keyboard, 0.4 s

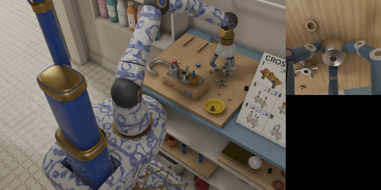R 269 1008 1153, 0 100 0, 100 0 5, 47, tips 0 -32 146, 27 16 146, -27 15 146. Base. Camera 1799, -7 70 71, 99 10 0

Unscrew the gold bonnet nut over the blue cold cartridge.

> r19 z3 thumb 0 -1 0
